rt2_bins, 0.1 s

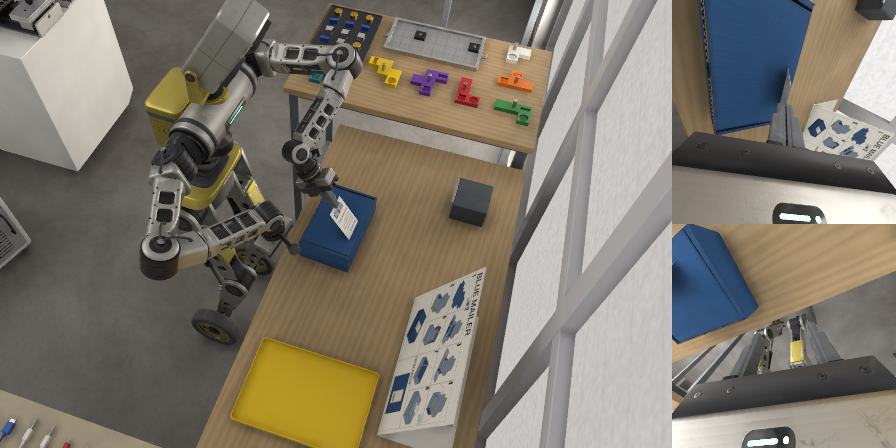R 322 -219 163, 0 17 -98, -19 -97 -17, 60. L 414 -23 177, 56 -1 -83, 83 -1 56, 0. Base. Camera 758 -1014 1579, -18 54 -82, 93 36 3

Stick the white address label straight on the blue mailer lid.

0 128 128 128 128 128 128 116 124 128 123 128 128 128 255 128 128 128
